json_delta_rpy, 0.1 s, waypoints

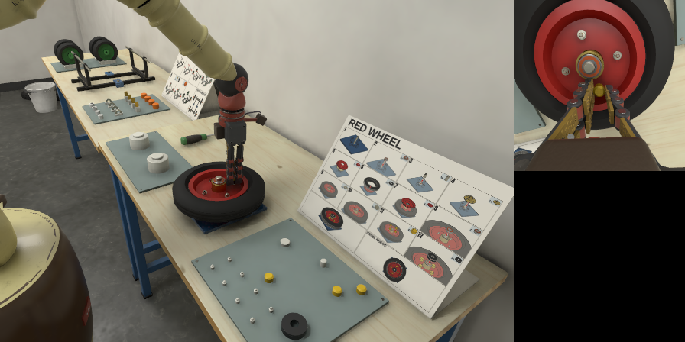R 572 284 73, 0 0 -100, -17 99 0, 19. Base. Camera 461 -579 612, 18 84 -52, 98 -19 3

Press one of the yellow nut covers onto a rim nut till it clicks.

{"arm": {"position": {"x": -0.5, "y": -0.1, "z": 10.9}, "rotation": {"roll": 0.1, "pitch": -0.2, "yaw": 0.0}, "grip": 0.08}, "base": {"forward": -0.2, "left": 0.5, "turn_left": 0.0}}
